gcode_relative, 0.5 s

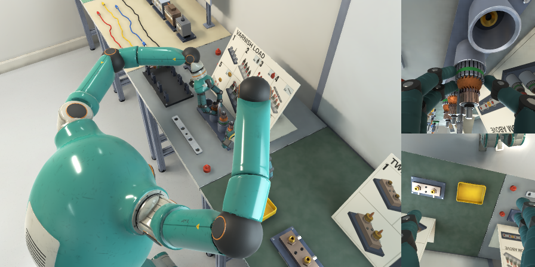R 328 -292 362, 0 0 -100, 0 100 0, 126, tips 0 -75 146, 12 74 147, -12 74 147. L 585 97 78, 3 -52 -86, 100 5 1, 35, tips 0 29 145, 12 -24 147, -12 -21 147. Base. Camera -135 -647 1144, 42 49 -76, 73 -68 -4

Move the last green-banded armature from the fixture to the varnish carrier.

T2 G91 G1 X-1.2 Y15.9 Z17.6 A0.0 B0.0 C0.0 S50.9
T2 M100 (thumb) 0.0 5.9 0.3
T2 M100 (index) 0.0 -9.3 0.2
T2 M100 (middle) 0.0 -11.2 0.2
